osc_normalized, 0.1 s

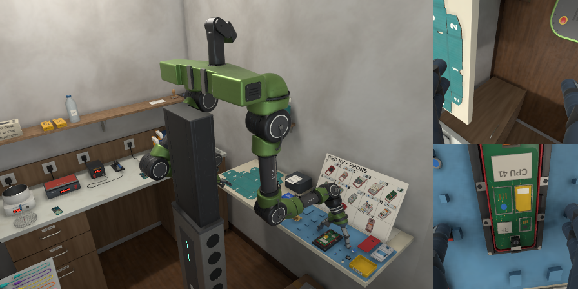R 444 -295 923, 0 9 -100, -6 99 9, 126, tips 0 -75 145, 12 74 146, -12 74 147. L 160 232 1010, 45 6 -89, -88 -13 -45, 126, tips 0 75 145, 12 -74 147, -12 -74 147. Base. Camera -588 -930 1931, 49 77 -41, 83 -56 -6

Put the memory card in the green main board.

[0.008, 0.002, 0.000, 0.000, 0.000, 0.000, -1.00, 0.000, 0.000, 0.000, 0.000, 0.000, 0.000, 0.000, 0.000, 0.000, 0.000, 0.000, 0.000, 0.000, 0.000, 0.000, -1.00, 0.000, 0.000, 0.000, 0.000, 0.000, 0.000, 0.000, 0.000, 0.000, 0.000, 0.000, 0.000]
